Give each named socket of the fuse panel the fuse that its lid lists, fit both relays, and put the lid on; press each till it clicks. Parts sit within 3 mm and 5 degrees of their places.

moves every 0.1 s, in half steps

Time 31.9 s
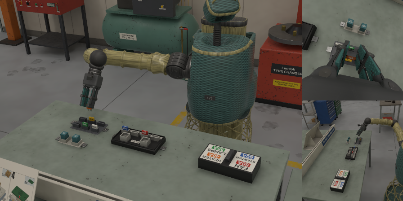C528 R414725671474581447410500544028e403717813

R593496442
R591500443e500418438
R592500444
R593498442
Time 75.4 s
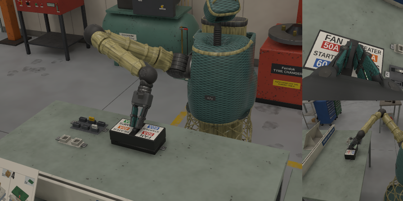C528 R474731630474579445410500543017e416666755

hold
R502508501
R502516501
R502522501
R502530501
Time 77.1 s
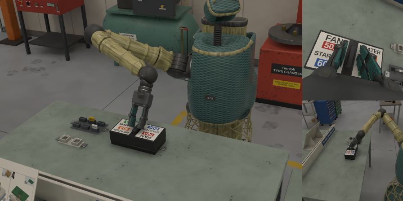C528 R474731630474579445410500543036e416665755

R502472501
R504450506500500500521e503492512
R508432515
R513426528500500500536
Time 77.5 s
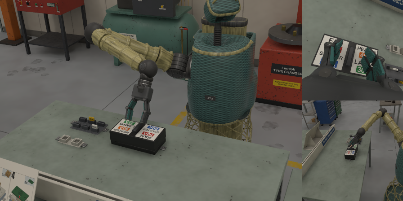C528 R475722631474579445410500543066e417663758

R522428543
R527438550500500500534
R526448552
R522460543
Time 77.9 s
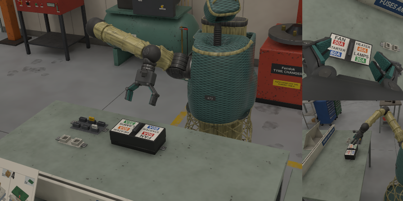C528 R480708642474579444410500543111e418659766

R515470534
R510482520
hold
hold
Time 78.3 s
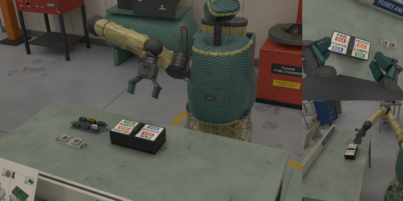C528 R482704647474579445410500543111e418658770

hold
hold
hold
hold
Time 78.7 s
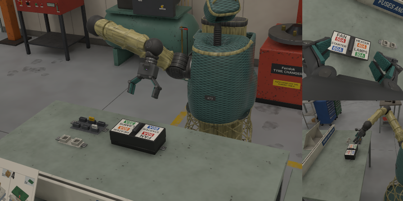C528 R482704646474579445410500543111e418658770

hold
hold
hold
hold
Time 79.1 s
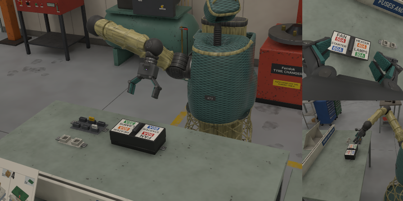C528 R482704646474579445410500543111e418658770

done
